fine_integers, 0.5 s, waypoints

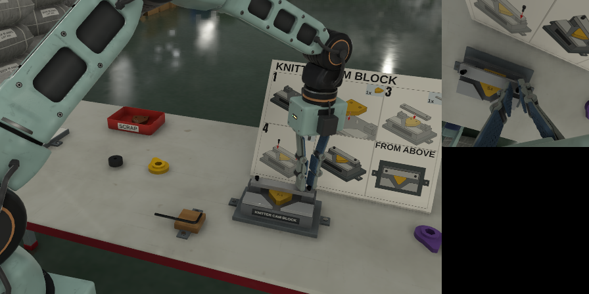R 482 -388 84, 0 -1 -100, 51 -86 0, 15. Base. Camera -229 -340 530, 86 17 -48, 21 -98 3
48248,-38762,8397,30257,8218,-97,1458,0,0,0

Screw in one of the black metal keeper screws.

48500,-39935,8397,30335,8207,-153,1290,-15,7,-3
